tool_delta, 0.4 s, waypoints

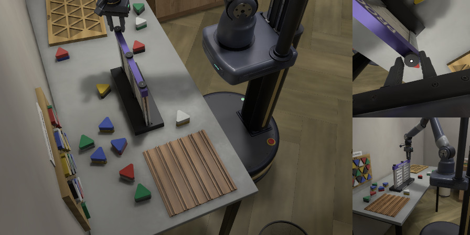R -232 908 1056, 0 100 0, -99 0 14, 33. Base. Camera 1167, -1 82 57, 100 1 0

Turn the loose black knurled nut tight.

R500500498500500501507 B500500500
